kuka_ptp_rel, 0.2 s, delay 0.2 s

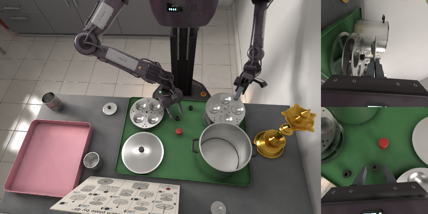R joints 63 34 -107 107 -31 -44 -76, 420 -11 48, 41 28 -87, 57 -82 1, 45. L joints -51 30 6 105 -8 41 109, 354 274 118, 90 -44 0, 0 0 100, 2. Torso joints 820. Base. Camera 896 27 996, -47 -11 -88, -10 99 -7

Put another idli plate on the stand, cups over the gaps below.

R: PTP_REL {A1 -0.55, A2 -0.85, A3 -0.63, A4 -1.89, A5 1.56, A6 0.67, A7 -1.03}
L: PTP_REL {A1 1.14, A2 -0.22, A3 -0.89, A4 -1.85, A5 -0.13, A6 0.82, A7 -0.62}
L: GRIP(0.1)
